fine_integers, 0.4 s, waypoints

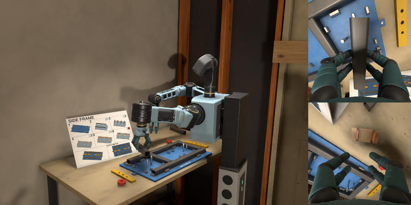R 460 -60 982, 0 0 -100, 42 -91 0, 43, tips 18 -29 131, 19 29 131, -19 29 131, -19 -29 131. L 369 229 961, 0 0 -100, 56 83 0, 25, tips 18 20 130, 19 -21 131, -19 -21 131, -19 20 130. Base. Camera -485 1487 1531, 51 -84 -19, -85 -52 1
46042,-6017,98231,30698,6673,-21,4260,1843,-2938,13102,1857,2942,13079,-1857,2916,13105,-1857,-2935,13077,36891,22861,96059,9256,30016,12,2492,1847,2007,13050,1857,-2105,13087,-1857,-2090,13099,-1857,2032,13044,0,0,0

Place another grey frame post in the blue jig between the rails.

47216,-14191,97541,31113,4408,-33,4308,1843,-2957,13104,1857,2913,13080,-1857,2912,13106,-1857,-2963,13078,33459,27066,93660,5023,31075,-67,1021,1847,-404,12042,1857,1594,11013,-1857,1702,10901,-1857,-1381,11110,-2,-1,1
